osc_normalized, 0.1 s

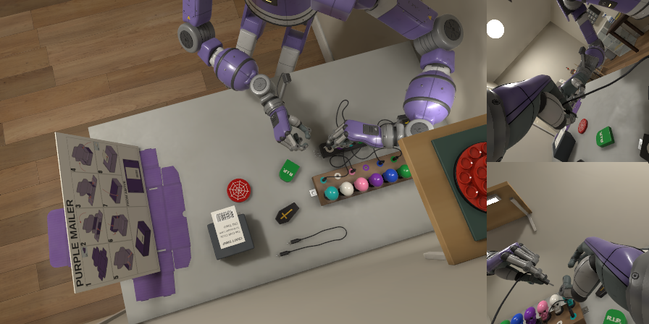R 396 278 182, 12 95 -28, 90 2 44, 10, tips 18 29 107, 18 65 108, 6 43 74, -10 41 66. L 373 338 197, 41 -45 -79, 2 88 -48, 0, tips 15 -35 124, 16 -54 126, 6 -45 63, -11 -44 55. Base. Camera 746 213 1181, -22 -9 -97, -40 92 1

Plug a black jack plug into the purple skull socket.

[-0.011, 0.011, 0.035, 0.000, 0.000, 0.000, 0.79, 0.000, 0.000, 0.000, 0.000, 0.000, 0.000, 0.000, 0.000, 0.000, 0.000, 0.000, 0.000, -0.009, 0.116, -0.062, 0.086, 0.076, 0.010, 1.00, 0.000, 0.000, 0.000, 0.000, 0.000, 0.000, 0.000, 0.000, 0.000, 0.000, 0.000, 0.000, 0.000, 0.000, 0.000]
